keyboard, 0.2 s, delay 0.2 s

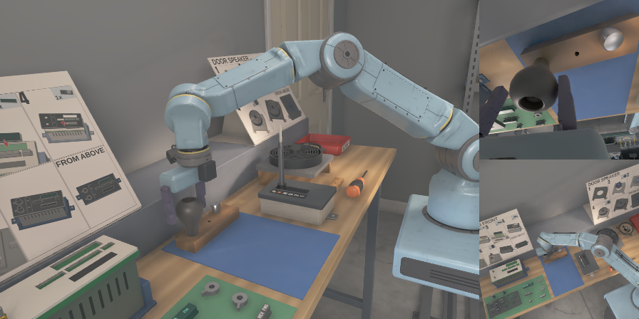R -104 295 622, 0 100 0, 61 0 79, 72. Base. Camera 379, -2 31 95, 100 7 0

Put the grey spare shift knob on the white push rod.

> x26
